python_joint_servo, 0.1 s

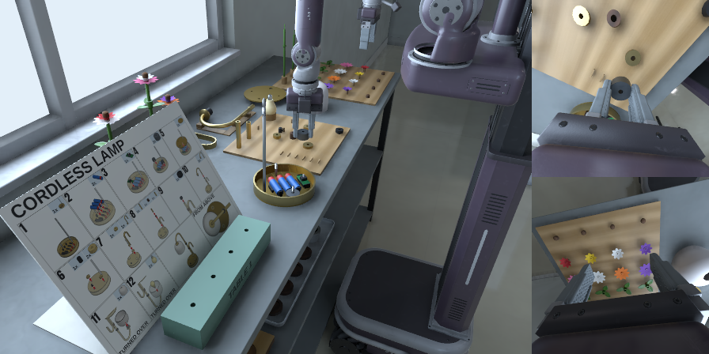R joints 39 27 28 103 0 22 -39, 340 -413 988, 0 0 -100, 0 100 0, 94. L joints -6 45 27 107 11 2 106, 372 155 878, -1 0 -100, -94 -35 1, 31. Torso joints 822. Base. Camera 25 1161 1421, 35 -76 -55, -91 -42 0
right.servo_j([0.678, 0.471, 0.491, 1.789, 0.002, 0.391, -0.680])
right.gripper.move(0.094)
left.servo_j([-0.104, 0.789, 0.474, 1.860, 0.188, 0.028, 1.846])
left.gripper.move(0.031)
torso.move(0.822)
base.move(0.000, 0.000, 0.000)

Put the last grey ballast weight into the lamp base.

right.servo_j([0.678, 0.454, 0.484, 1.797, 0.001, 0.406, -0.679])
left.servo_j([0.012, 0.779, 0.424, 1.908, 0.064, 0.032, 1.968])
left.gripper.move(0.028)
torso.move(0.815)
